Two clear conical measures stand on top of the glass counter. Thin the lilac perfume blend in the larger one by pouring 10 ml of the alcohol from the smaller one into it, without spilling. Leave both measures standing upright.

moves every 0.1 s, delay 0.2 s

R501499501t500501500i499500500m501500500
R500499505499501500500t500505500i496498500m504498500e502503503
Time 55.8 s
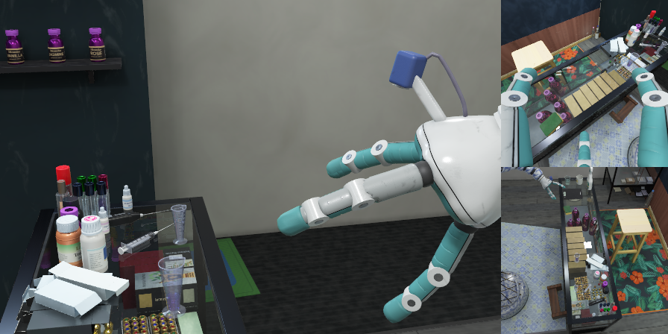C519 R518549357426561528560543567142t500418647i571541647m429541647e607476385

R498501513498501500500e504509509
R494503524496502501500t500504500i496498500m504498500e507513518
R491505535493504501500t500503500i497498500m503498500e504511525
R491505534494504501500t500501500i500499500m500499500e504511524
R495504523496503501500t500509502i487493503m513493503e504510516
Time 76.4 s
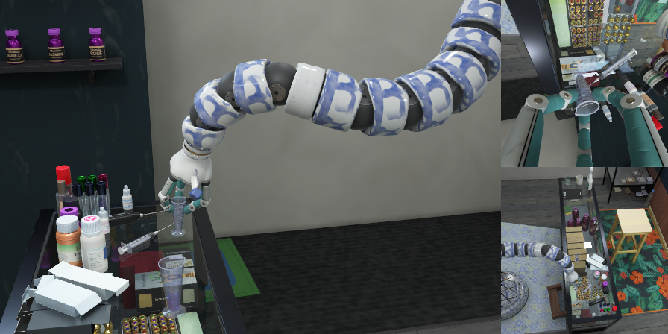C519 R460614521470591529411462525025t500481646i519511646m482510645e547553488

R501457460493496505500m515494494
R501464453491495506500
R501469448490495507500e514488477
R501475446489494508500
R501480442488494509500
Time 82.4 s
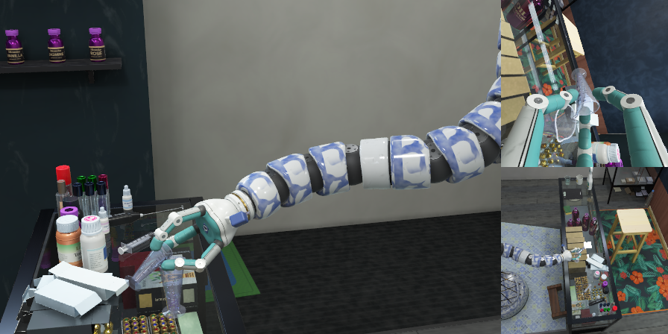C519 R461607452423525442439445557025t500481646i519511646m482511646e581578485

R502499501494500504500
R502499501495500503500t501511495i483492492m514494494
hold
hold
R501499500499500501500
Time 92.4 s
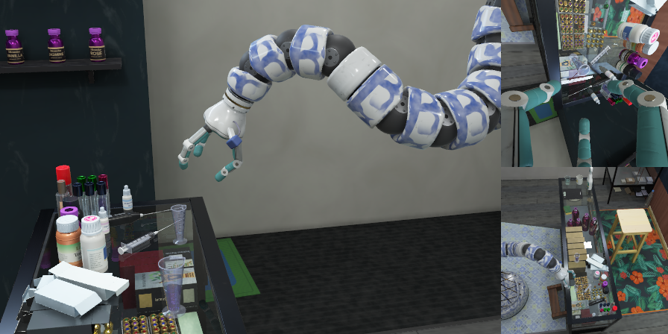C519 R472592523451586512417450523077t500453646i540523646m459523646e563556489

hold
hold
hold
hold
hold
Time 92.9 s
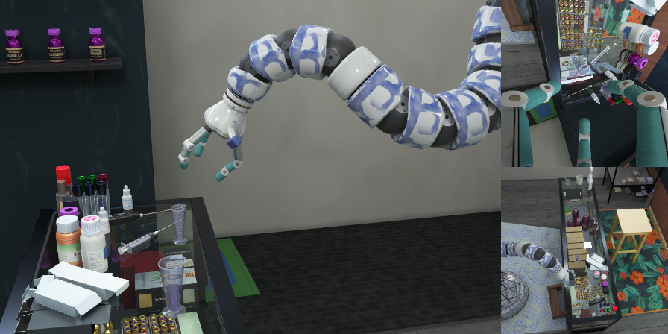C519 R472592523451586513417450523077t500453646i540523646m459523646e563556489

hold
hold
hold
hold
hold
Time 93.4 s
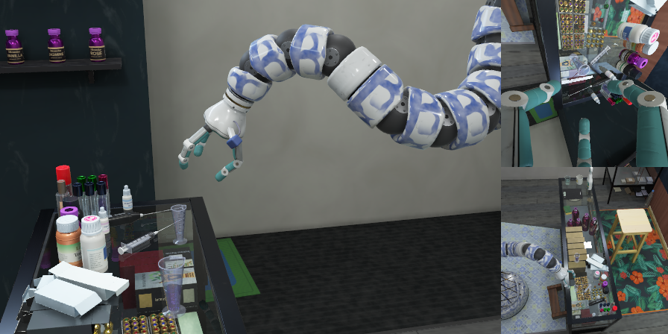C519 R472592523451586513417450523077t500453646i540523646m459523646e563556489

hold
hold
hold
hold
hold
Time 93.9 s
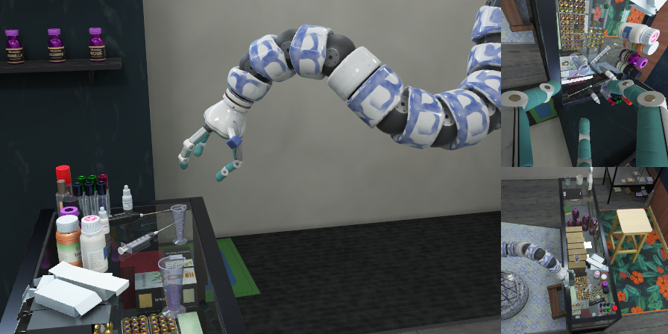C519 R472592523451586513417450523077t500453646i540523646m459523646e563556489

hold
hold
hold
hold
hold
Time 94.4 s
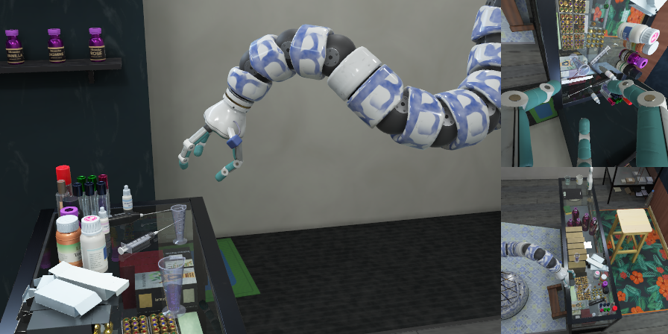C519 R472592523451586513417450523077t500453646i540523646m459523646e563556489

done
